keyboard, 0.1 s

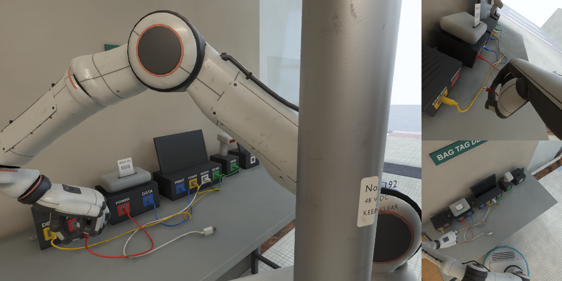R -352 367 547, -9 99 12, 80 0 60, 0, tips 25 55 153, 26 80 156, 9 64 89, -14 60 80, -31 59 72. Base. Camera 1268, -1 20 98, 100 5 0

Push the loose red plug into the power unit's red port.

> a8 f3 w9 k1 q1 j1
